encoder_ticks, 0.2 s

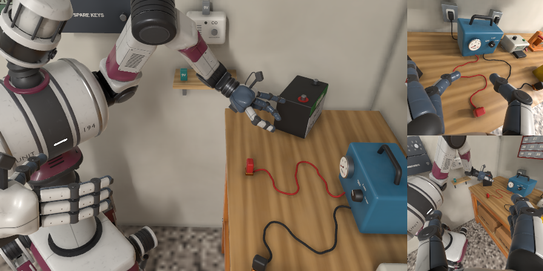R joints 144 47 58 93 11 -70 9, 494 -85 386, -27 92 -28, 96 28 -3, 126, tips 0 -75 145, 23 74 147, 0 74 147, -23 74 147. L joints 153 -5 -59 140 134 -67 -37, 481 520 187, 83 29 -47, 39 -91 13, 55, tips 0 37 145, 23 -102 129, 0 -36 147, -23 -102 129. Torso joints 166. Camera 950 -211 810, -56 54 -63, 69 73 0
3688,2580,2706,3103,2170,1255,2149,126,0,-75,145,23,74,147,0,74,147,-23,74,147,3783,1991,1371,3636,3570,1286,1628,55,0,37,145,23,-102,129,0,-36,147,-23,-102,129,166

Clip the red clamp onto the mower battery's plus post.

3687,2580,2706,3103,2170,1255,2149,126,0,-75,145,23,74,147,0,74,147,-23,74,147,3793,1932,1399,3623,3525,1429,1749,57,0,38,145,23,-102,129,0,-37,147,-23,-102,129,166
